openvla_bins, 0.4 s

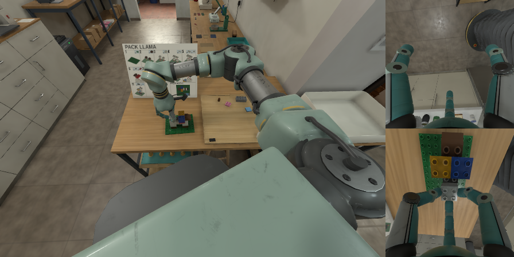R -115 -59 645, 7 53 85, -37 80 -47, 24, tips 0 -25 146, 20 12 146, -10 5 142. L -520 179 204, 0 56 83, 89 -38 25, 142, tips 0 82 147, 71 -41 147, -71 -41 147. Base. Head -27 56. Camera 1437, 0 -56 -83

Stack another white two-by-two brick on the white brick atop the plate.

127 129 127 128 128 128 15 128 128 128 128 128 128 128 128 128 128 128 128 128 128 128 255 128 128 128 128 128 128 128 128 128 128 128 128 128 128
